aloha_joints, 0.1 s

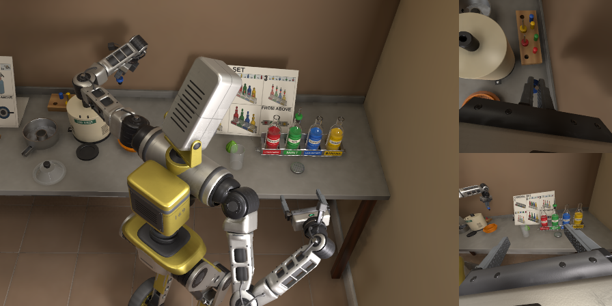R joints -35 26 71 134 -51 82 -53, 250 -323 299, 65 75 -16, 76 -64 7, 110. L joints 75 84 -72 83 -121 102 106, 347 642 204, -18 47 -87, 93 36 0, 9. Torso joints 404. Base. Camera -707 -684 1588, 55 38 -75, 62 -78 6
[1.306, 1.475, -1.255, 1.453, -2.106, 1.781, 1.846, 0.09, -0.606, 0.462, 1.239, 2.330, -0.892, 1.432, -0.926, 1.00, 0.404, 0.000, 0.000, 0.000]

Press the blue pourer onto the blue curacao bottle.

[1.353, 1.428, -1.210, 1.564, -2.123, 1.817, 1.711, 0.00, -0.606, 0.462, 1.239, 2.330, -0.892, 1.431, -0.925, 1.00, 0.404, 0.000, 0.000, 0.000]
